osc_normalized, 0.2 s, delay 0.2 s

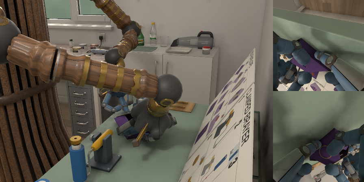R 626 -102 18, -46 43 -77, -57 52 63, 18, tips 0 -3 180, 34 0 133, 0 35 132, -34 0 132. L 506 7 13, 55 -50 -67, -49 45 -74, 15, tips 0 0 178, 34 0 132, 0 -34 132, -34 0 132. Base. Camera 1005 -828 475, -46 82 -35, 88 48 -2

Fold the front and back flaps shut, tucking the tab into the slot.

[0.004, 0.001, 0.016, 0.028, 0.031, -0.004, 0.96, 0.000, 0.009, -0.006, 0.000, 0.000, 0.000, 0.000, 0.000, 0.000, 0.000, 0.000, 0.000, 0.000, 0.000, 0.000, 0.000, 0.000, 0.000, 0.83, 0.000, 0.006, 0.005, 0.000, 0.000, 0.000, 0.000, 0.000, 0.000, 0.000, 0.000, 0.000, 0.000, 0.000, 0.000]
